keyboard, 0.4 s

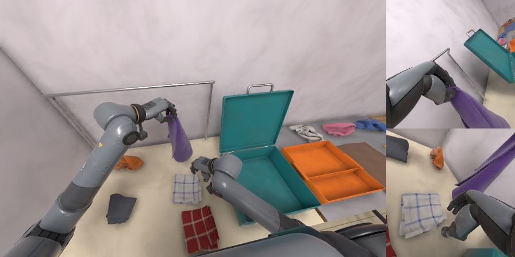R 33 586 274, 0 100 0, -71 0 70, 44, tips 16 16 123, 26 77 124, 6 78 125, -15 78 121. L -91 346 408, 32 86 39, -55 51 -66, 0, tips 16 -42 121, 24 -57 124, 6 -59 125, -13 -54 121. Base. Head -10 45. Camera 681, 0 71 71, 100 0 0

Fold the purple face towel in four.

R> x1 L> index 0 1 0
